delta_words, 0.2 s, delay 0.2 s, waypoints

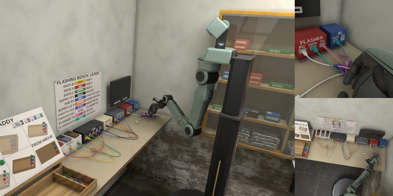R 70 748 1796, -46 89 -6, -12 0 99, 7, tips 22 38 128, 24 75 130, 8 53 89, -14 48 79. Base. Camera 817, 2 31 95, 100 -7 0

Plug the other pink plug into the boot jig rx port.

R right 43 up 2 away 8 cw 21 tipright 2 close 1t500499500i500500500m500500500r500500500 B500500500
